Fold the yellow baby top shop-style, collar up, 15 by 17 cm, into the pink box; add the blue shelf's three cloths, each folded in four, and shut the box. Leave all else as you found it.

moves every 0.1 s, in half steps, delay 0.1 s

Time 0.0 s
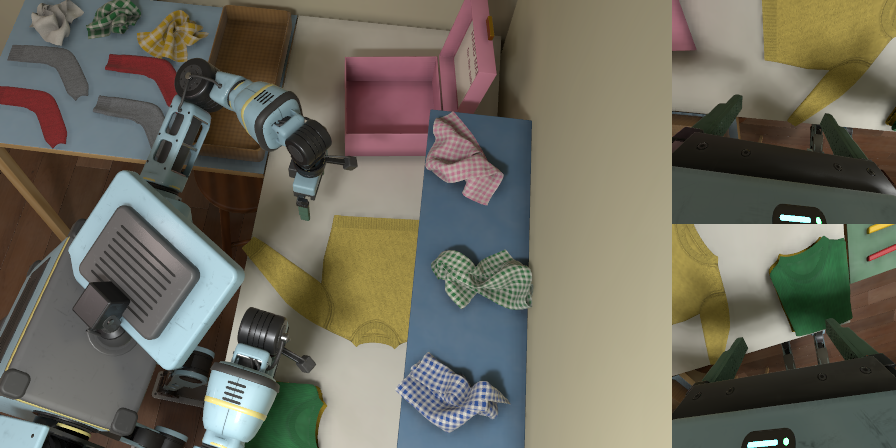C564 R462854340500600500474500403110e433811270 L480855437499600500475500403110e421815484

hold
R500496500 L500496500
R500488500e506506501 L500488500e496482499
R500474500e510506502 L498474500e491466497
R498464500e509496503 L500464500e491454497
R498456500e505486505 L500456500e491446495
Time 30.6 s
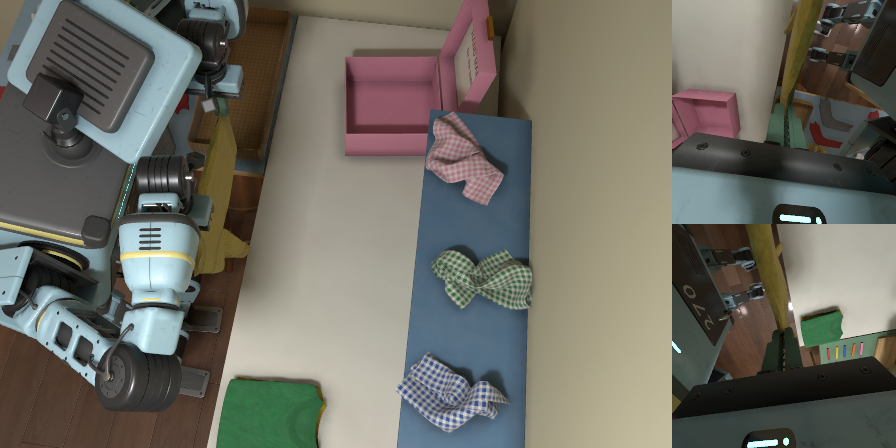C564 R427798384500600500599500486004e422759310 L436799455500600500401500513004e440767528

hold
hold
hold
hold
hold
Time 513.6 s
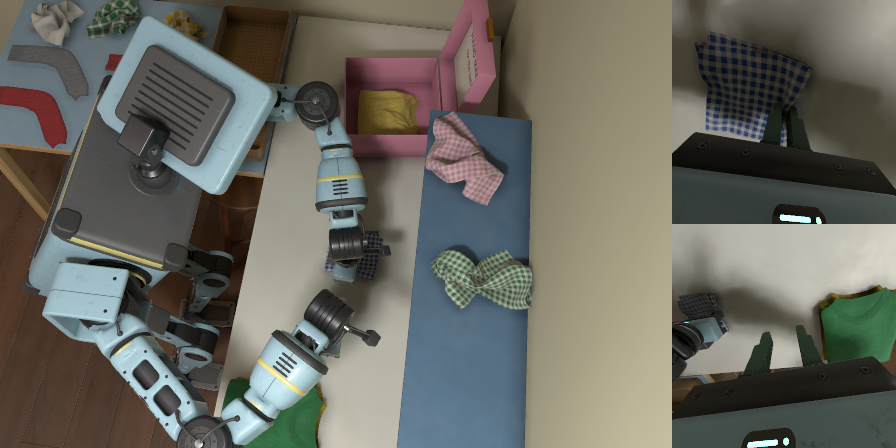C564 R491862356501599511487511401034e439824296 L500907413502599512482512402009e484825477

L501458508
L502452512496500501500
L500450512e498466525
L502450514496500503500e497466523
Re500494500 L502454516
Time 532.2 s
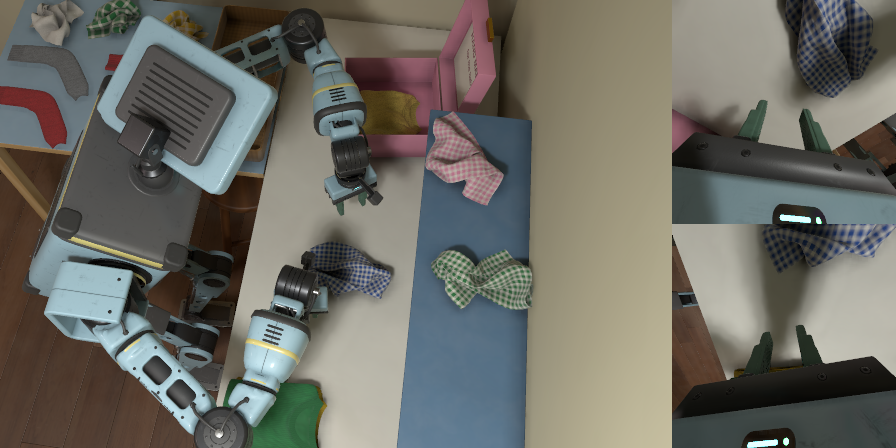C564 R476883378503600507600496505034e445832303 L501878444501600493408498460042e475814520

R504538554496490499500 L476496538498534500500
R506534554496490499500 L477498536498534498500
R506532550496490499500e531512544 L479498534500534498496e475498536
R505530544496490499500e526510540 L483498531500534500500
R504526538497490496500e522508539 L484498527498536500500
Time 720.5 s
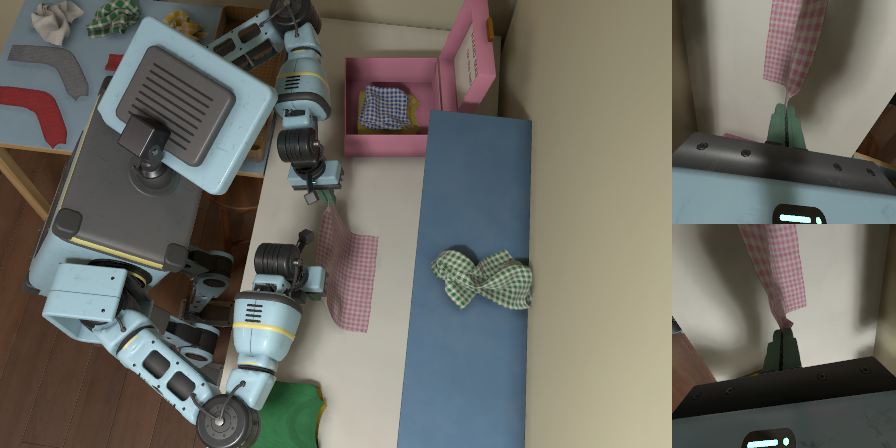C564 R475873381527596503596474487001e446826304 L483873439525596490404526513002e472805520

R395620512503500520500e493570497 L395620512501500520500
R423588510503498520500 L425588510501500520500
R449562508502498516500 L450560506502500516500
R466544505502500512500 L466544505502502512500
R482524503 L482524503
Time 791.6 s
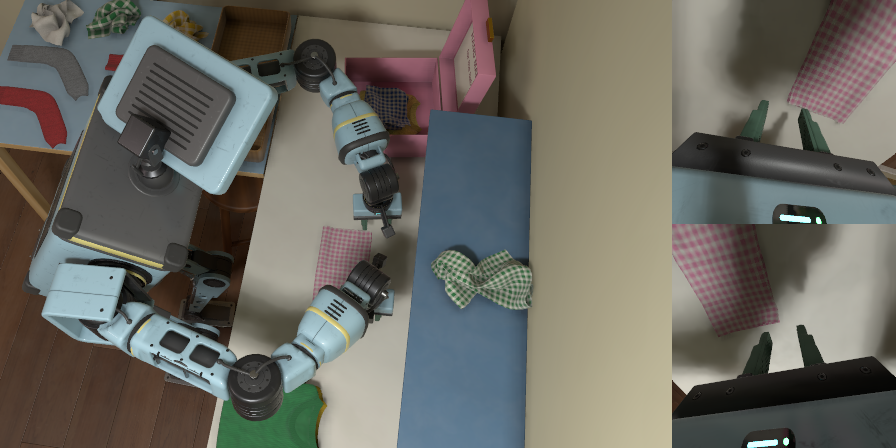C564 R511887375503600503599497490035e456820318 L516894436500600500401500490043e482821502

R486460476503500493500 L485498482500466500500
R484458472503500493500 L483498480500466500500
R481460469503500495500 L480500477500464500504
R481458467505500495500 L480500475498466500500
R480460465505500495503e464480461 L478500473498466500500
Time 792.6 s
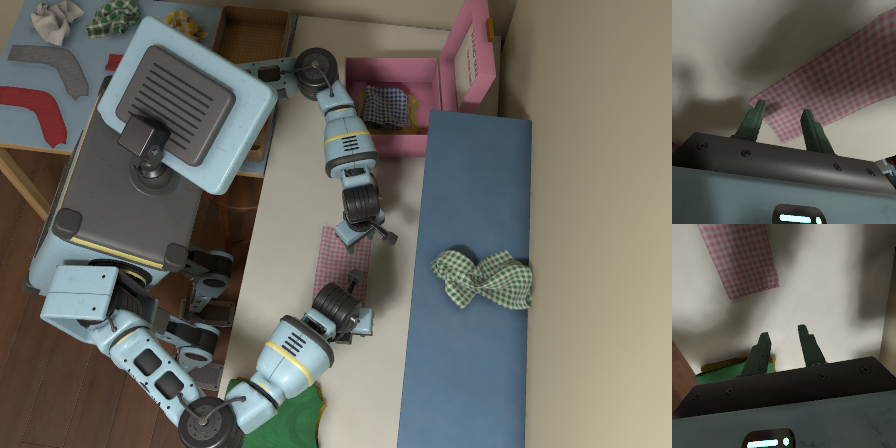C564 R501867360514599509598487488038e440812299 L506893424500600500425500434050e483820494

R481470470505500493500 L478500473498466500500
R484474474505500495500 L476500473498466500500
R488476477503500495500 L478500473500466500504
R491480483503500493500 L480500475500466500500
R492486487 L483500478500466500500e499490482
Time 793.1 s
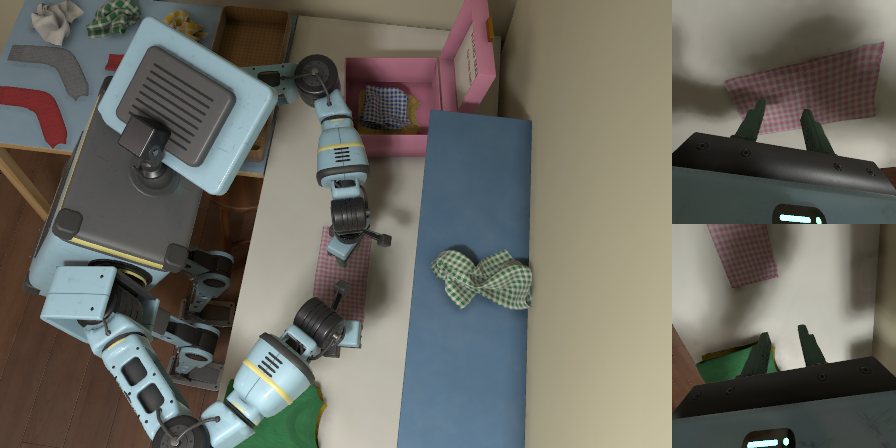C564 R497859352520597513598482488038e431812292 L500893416500600500450500413052e483819489

R495492493502500498500 L485500480500466500500
L485498482498466500500
L488502488498464500500
L493500491500468500500
L495500495500480500503
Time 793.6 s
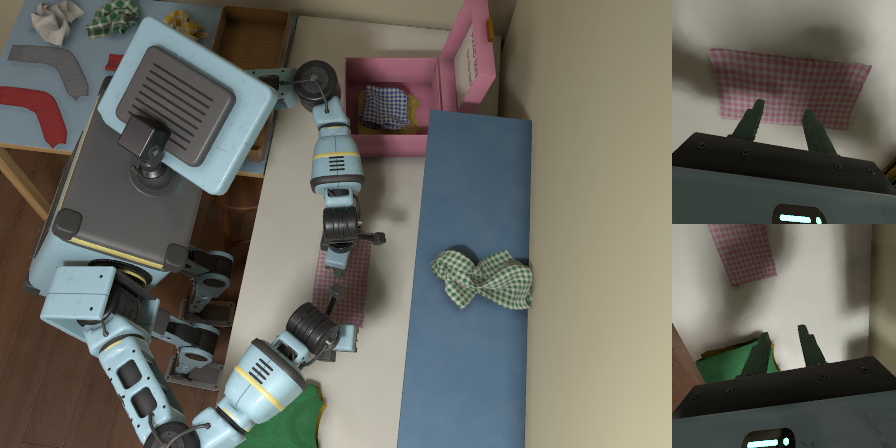C564 R496857350522596514597479487038e428812290 L496893411500600500484500401054e483818484

hold
L500500500
hold
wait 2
L500512498
L499526496
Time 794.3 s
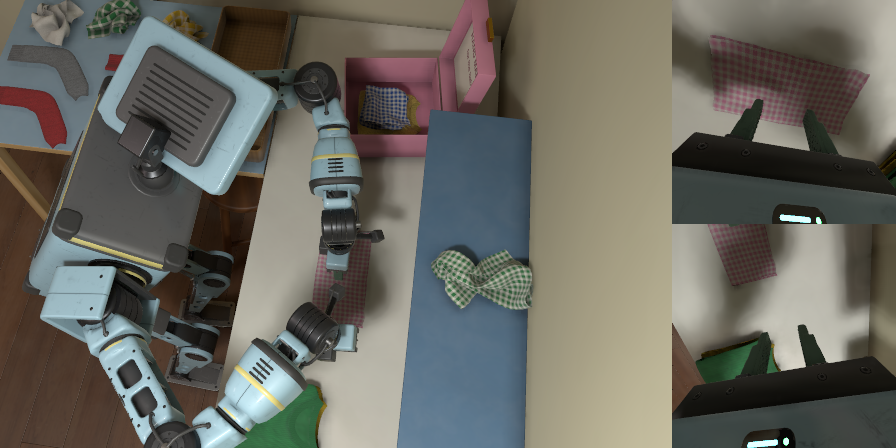C564 R496857350522596514597480487038e428812290 L495893410500600500489500401057e483818484

L499536496
L499540496
L499542494e500516490
L499540494
L499534496
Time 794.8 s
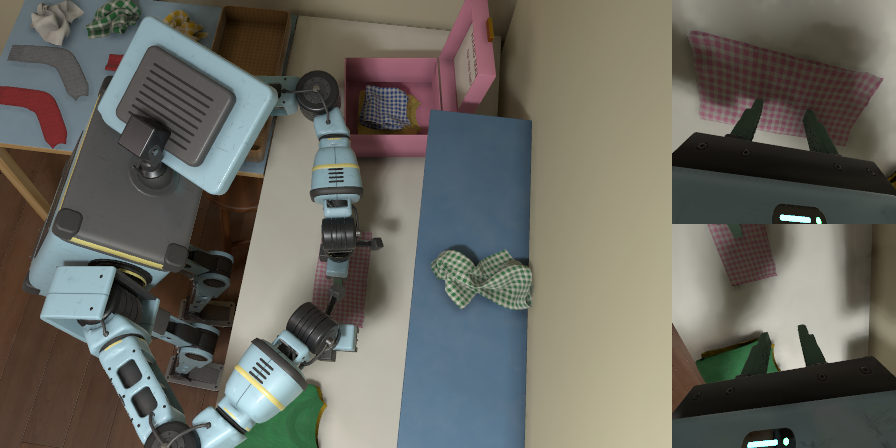C564 R496857350522596514597480487038e428812290 L495902409500600500489500401057e484823481

L499526496
L500514498
L498504500500502500497
hold
L500504500
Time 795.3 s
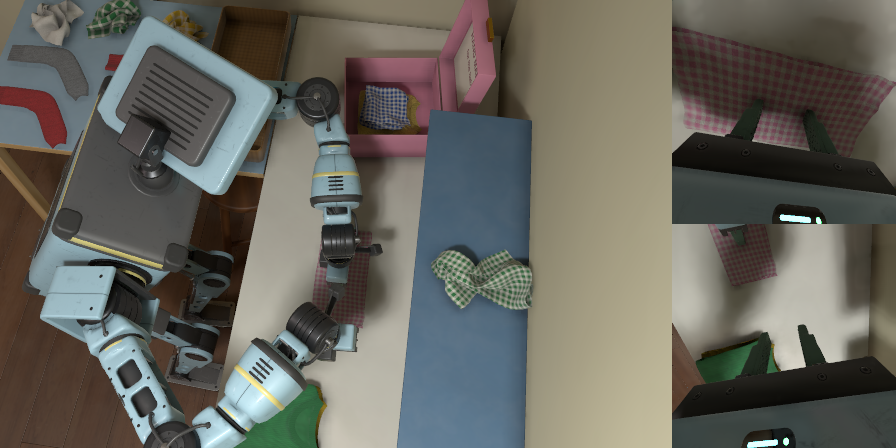C564 R495857351522596514597479487038e428812290 L495907408500600500489500401056e484826480

hold
hold
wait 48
L500504502500500500494
hold
hold
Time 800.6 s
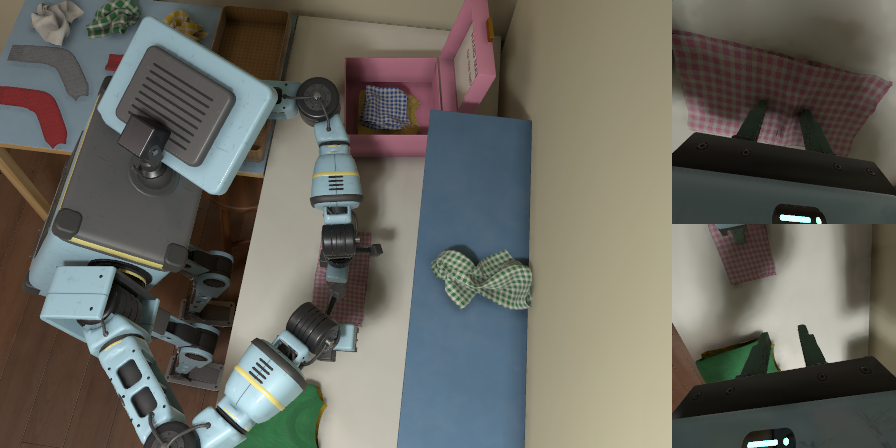C564 R495857350522596514597479487038e428812290 L495907408500600499488499401048e484826480

hold
L498504500502500500495
hold
hold
L500504502500500500495
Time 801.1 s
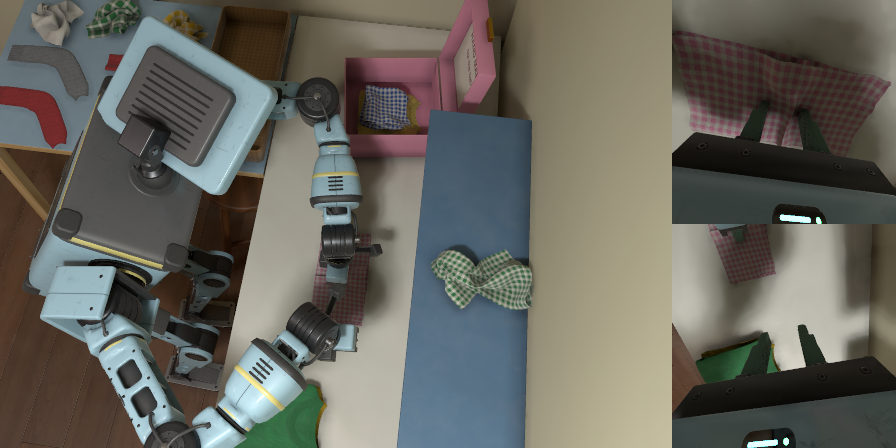C564 R496857350522596514597480487038e428812290 L495907408500600500488500401043e484826480

hold
hold
L498504500502500500495
hold
hold
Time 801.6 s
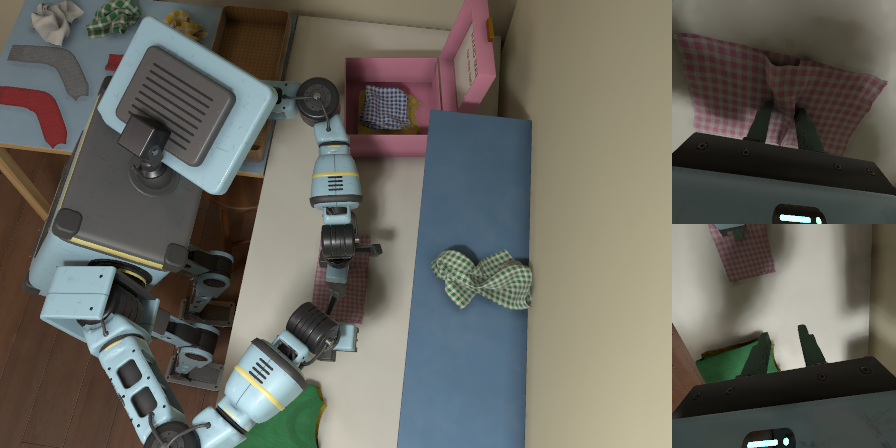C564 R495857350522596514597479487038e428812290 L495907408500600500488500401033e484826480

L500504502
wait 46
L498504502500500500494
hold
hold
hold
L500504500502500502495
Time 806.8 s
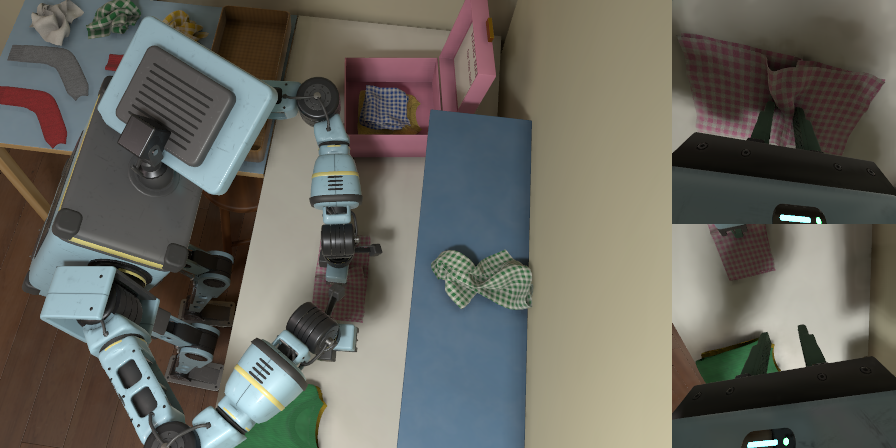C564 R496857350522596514597480487038e428812290 L495907408500600499488499401027e484826480

hold
L500504502500500500500
hold
L500504502500500500495
hold
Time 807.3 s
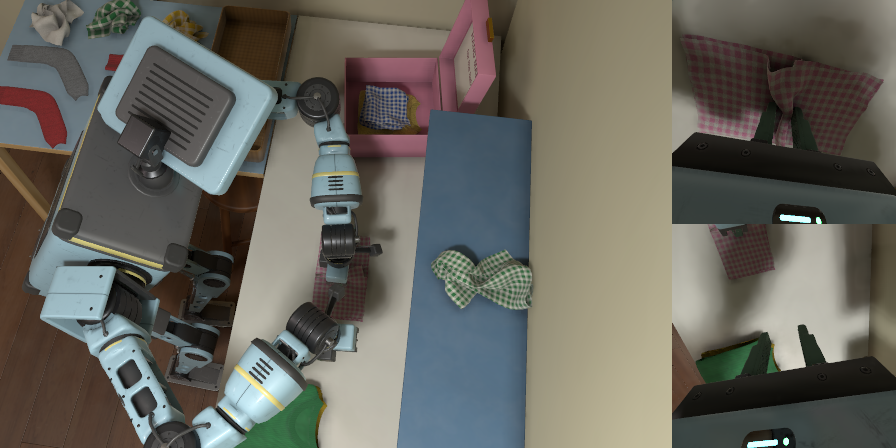C564 R495857350522596514597479487038e428812290 L495907408500600499488499401022e484826480

hold
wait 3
L500504502502500500494
hold
hold
hold
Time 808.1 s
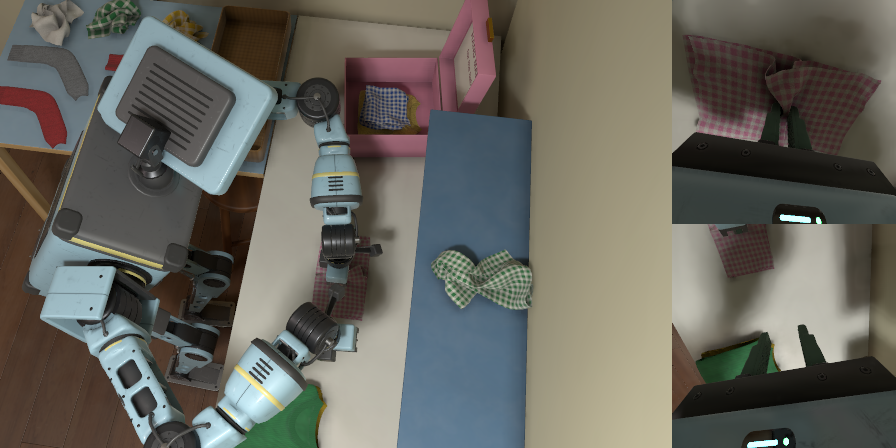C564 R495857350522596514597479487038e428812290 L495907408500600500488500401012e484826480

L500504500500500500497
L500504500500500500497
hold
hold
L498504502500500500495
L498504502500500500495
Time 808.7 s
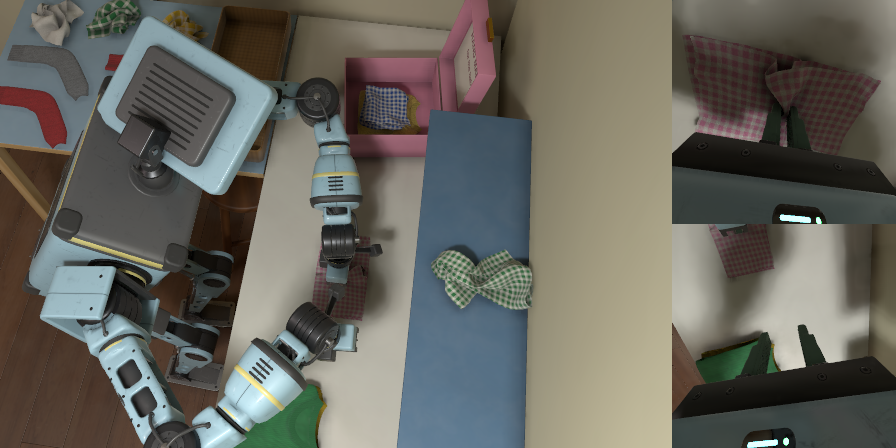C564 R495857350522596514597479487038e428812290 L495907408500600500489500401003e484826480

hold
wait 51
L500496500
L500486500
L500476500
L500472502
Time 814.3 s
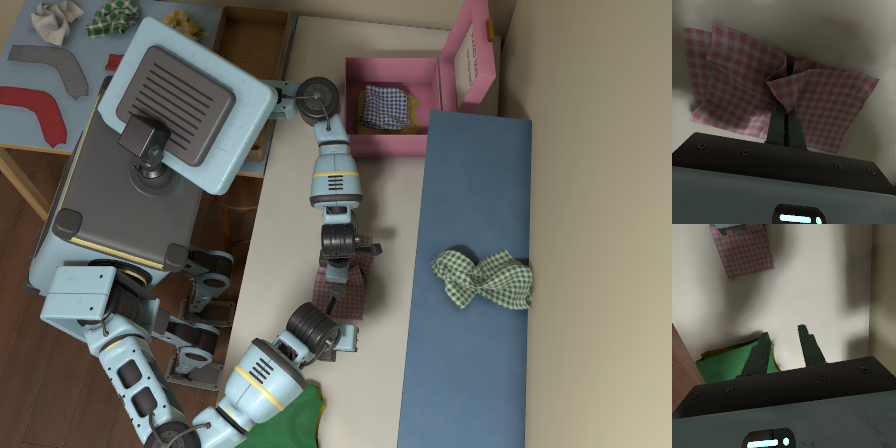C564 R496857350522596514597480487038e428812290 L495906408500600500488500401003e484825480

L500468500
L500468500
L500470500e498478502
L500472500
L500476500
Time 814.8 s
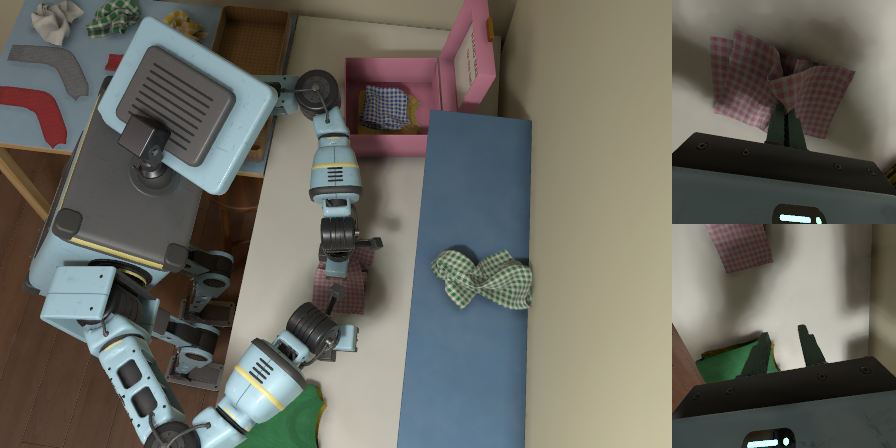C564 R496857350522596514597479487038e428812290 L495897408500600500489500401003e484820481

L498484500
hold
L500496500
hold
hold
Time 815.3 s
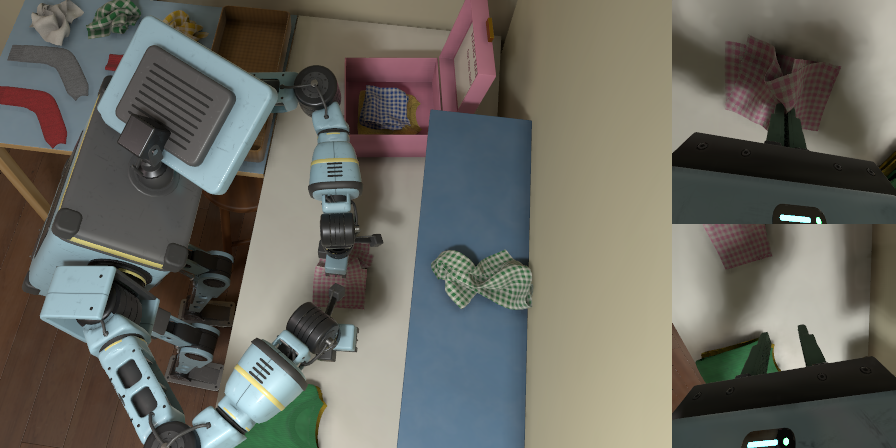C564 R496857350522596514597480487038e428812290 L495894408500600500488500401003e483819482

hold
L500492500
L500482500
L500472500
L500468502
L500466502
